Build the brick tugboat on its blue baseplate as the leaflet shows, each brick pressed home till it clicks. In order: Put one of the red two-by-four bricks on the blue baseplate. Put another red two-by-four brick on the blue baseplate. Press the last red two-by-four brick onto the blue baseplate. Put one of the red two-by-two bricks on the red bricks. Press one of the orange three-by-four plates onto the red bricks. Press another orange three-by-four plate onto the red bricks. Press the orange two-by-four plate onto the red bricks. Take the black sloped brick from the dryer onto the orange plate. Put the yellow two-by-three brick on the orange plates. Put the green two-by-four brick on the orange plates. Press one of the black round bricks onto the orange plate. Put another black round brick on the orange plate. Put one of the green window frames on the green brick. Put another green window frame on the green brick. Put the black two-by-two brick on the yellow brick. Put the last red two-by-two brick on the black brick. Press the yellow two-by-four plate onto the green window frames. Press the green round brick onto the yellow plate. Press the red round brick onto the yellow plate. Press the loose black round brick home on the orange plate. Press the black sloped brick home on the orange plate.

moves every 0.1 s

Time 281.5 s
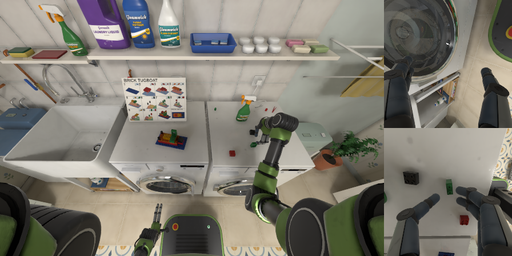C552 R598668361500600500507500400030t500476646i512523646m488523646e570655275 L446774274500570572500572430126t500575645i512426647m488426647e440650199 E500552

hold
hold
R499499499
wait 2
R499512497500499500500
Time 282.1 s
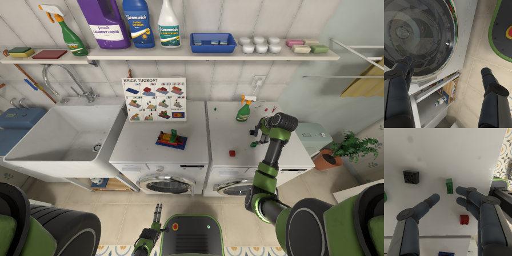C552 R598668361500600500507500400030t500476646i512523646m488523646e570655275 L446774274500570572500572430126t500575645i512426647m488426647e440650199 E500552

R499524495
R499531495
R499526497
R499516498
